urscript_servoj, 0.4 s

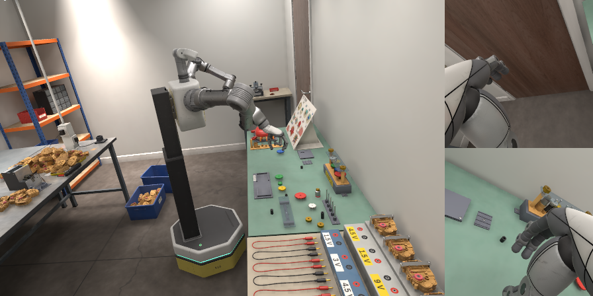R joints 69 92 -112 143 20 -73 129, 459 -398 137, 0 1 -100, 79 -61 0, 49, tips 13 18 134, 26 83 135, 6 83 135, -11 43 71. L joints 98 91 -121 110 -121 35 -111, 556 437 173, 0 0 -100, -98 -18 0, 104, tips 6 38 115, 25 -142 112, 7 -143 113, -11 -143 109. Torso joints 764. Base. Camera -164 -1786 807, 20 90 -38, 95 -27 -15
servoj([1.2103, 1.5991, -1.9554, 2.5038, 0.3564, -1.2810, 2.2456]) # right
rq_move(136) # right
set_thumb([0.013, 0.018, 0.134]) # right
set_index([0.026, 0.083, 0.135]) # right
set_middle([0.006, 0.083, 0.135]) # right
set_ring([-0.011, 0.043, 0.071]) # right
servoj([1.7183, 1.5918, -2.1166, 1.9174, -2.1144, 0.6085, -1.9400]) # left
rq_move(0) # left
set_thumb([0.006, 0.038, 0.115]) # left
set_index([0.025, -0.142, 0.112]) # left
set_middle([0.007, -0.143, 0.113]) # left
set_ring([-0.011, -0.143, 0.109]) # left
set_torso([0.764])
set_base([0.000, 0.000, 0.0000])

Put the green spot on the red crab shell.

servoj([1.0244, 1.7091, -2.0301, 2.3310, 0.2360, -1.1362, 2.4668]) # right
rq_move(135) # right
servoj([1.7183, 1.5898, -2.1167, 1.9154, -2.1132, 0.6089, -1.9407]) # left
set_thumb([0.006, 0.040, 0.114]) # left
set_index([0.025, -0.143, 0.112]) # left
set_base([0.000, 0.000, 0.0002])
